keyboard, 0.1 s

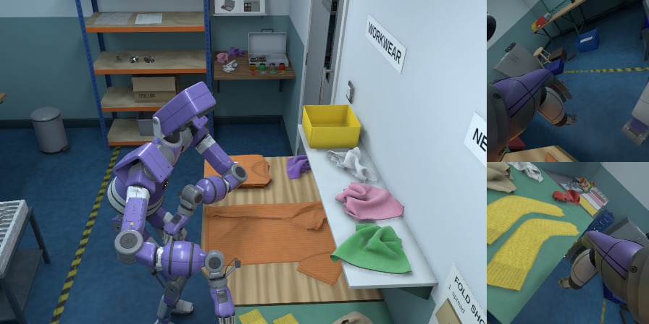R -46 1277 912, 0 100 0, 29 0 -96, 42, tips 15 18 124, 21 76 125, 4 75 125, -13 76 121. L -281 1275 1295, 0 100 0, 69 0 73, 34, tips 15 -22 124, 21 -71 125, 4 -72 125, -13 -71 121. Base. Camera 2141, 0 56 83, 100 -1 0

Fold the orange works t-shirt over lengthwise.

R> x1 B 1 -9 2.5
